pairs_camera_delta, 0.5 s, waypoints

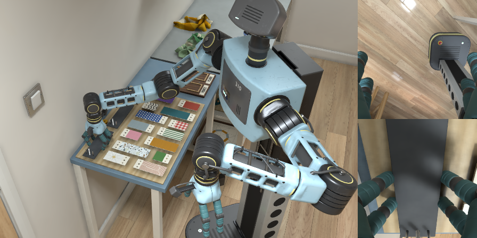R -347 102 1764, -2 74 67, 93 25 -25, 50, tips 19 -33 131, 19 33 131, -19 33 131, -19 -33 131. L 63 238 1068, -1 74 67, -35 -63 69, 112, tips 19 66 131, 19 -66 131, -19 -66 131, -19 66 131. Base. Camera 1288, 2 -74 -67

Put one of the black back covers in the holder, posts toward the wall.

R: position x=+1 y=-8 z=-5 grip=-15 thumb thumb_x=+0 thumb_y=+15 thumb_z=-3 index index_x=+0 index_y=-24 index_z=-6 middle middle_x=+0 middle_y=-24 middle_z=-6 ring ring_x=+0 ring_y=+24 ring_z=-6 | L: position x=+0 y=+0 z=+0 rotation rx=+0.0 ry=+0.0 rz=+0.0 | base forward=+0 left=+0 turn_left=+0.0
